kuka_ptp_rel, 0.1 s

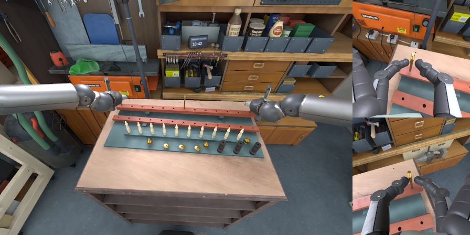R joints 99 54 -125 100 -25 -44 -137, 718 -365 123, 79 -20 -57, -24 -97 0, 9, tips 0 -14 145, 23 103 129, 0 13 146, -23 103 129. L joints 99 50 -126 96 -23 -40 -139, 740 344 121, 80 15 -58, 18 -98 0, 10, tips 0 17 145, 23 -100 132, 0 -11 147, -23 -100 132. Torso joints 881. Base. Head 3 48. Camera 135 4 647, 67 3 -74, 5 -100 0

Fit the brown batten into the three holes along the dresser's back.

R: GRIP(1.3)
R: SET_thumb({thumb_x 0.0, thumb_y 1.4, thumb_z 0.0})
R: SET_middle({middle_x 0.0, middle_y -1.2, middle_z 0.0})
L: GRIP(1.1)
L: SET_thumb({thumb_x 0.0, thumb_y -1.7, thumb_z 0.3})
L: SET_middle({middle_x 0.0, middle_y 1.5, middle_z 0.0})
